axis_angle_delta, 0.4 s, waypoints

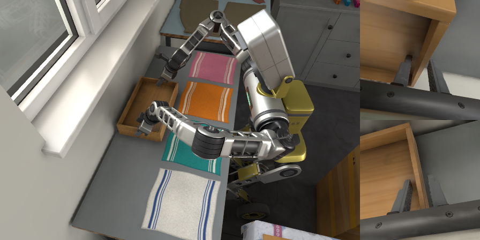R 508 -271 58, 52 -12 -85, -23 -97 0, 30. L 581 50 58, 52 -12 -85, 23 97 0, 30. Base. Camera 393 681 931, 0 -62 -78, -100 0 0

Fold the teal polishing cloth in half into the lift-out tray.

right position: -0.2 0.0 0.5
left position: -0.2 0.0 0.7; rotation: 0.22 -0.79 -0.57 0.3
base: 0.0 0.0 0.0
